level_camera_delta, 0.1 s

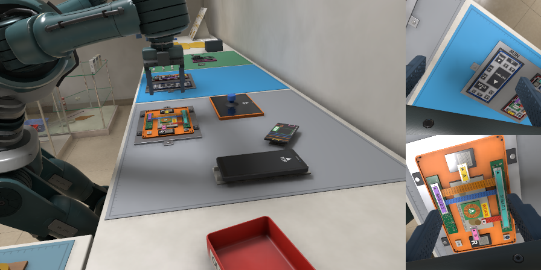R -119 231 830, 0 100 1, 99 0 12, 80. L -215 101 1067, 0 100 0, -46 0 89, 110. Base. Camera 1179, -2 42 91, 100 6 0

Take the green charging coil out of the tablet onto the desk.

R493499497500500500500 L500500500 B500500500
